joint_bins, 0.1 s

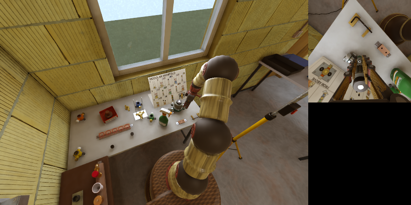R joints 38 25 29 89 9 37 -89, 509 -342 105, 5 7 -100, -70 72 2, 19. Torso joints 257. Base. Camera 48 158 942, 57 -23 -79, -38 -93 0

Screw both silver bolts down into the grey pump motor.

127 124 126 129 126 132 141 115 128 128 128 128
